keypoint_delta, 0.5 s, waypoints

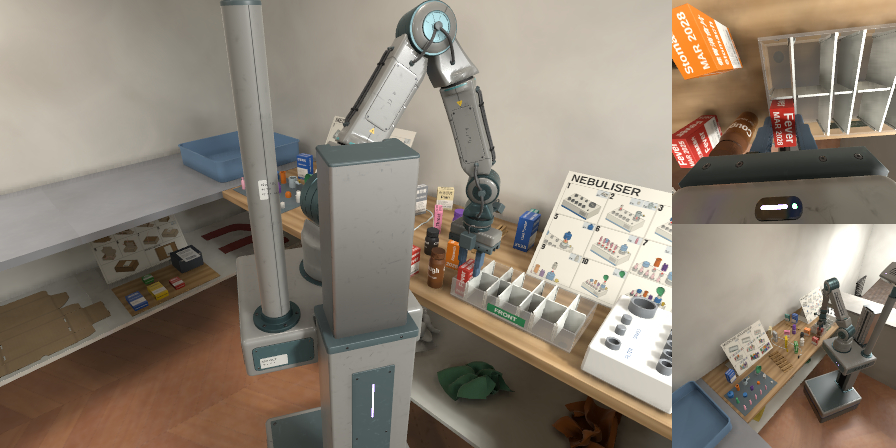R 324 573 837, -1 100 0, 70 1 -72, 29. Base. Camera 1450, -1 46 89, 100 2 0

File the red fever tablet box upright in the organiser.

R500501500491500509509500490 B500500500
